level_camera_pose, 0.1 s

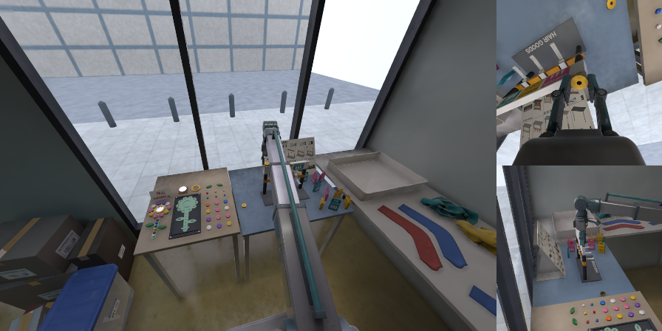R 113 587 819, 0 100 0, -98 0 22, 29. Base. Camera 823, 0 60 80, 100 0 0
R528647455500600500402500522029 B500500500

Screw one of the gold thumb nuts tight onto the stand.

R528648455500600500409500542000
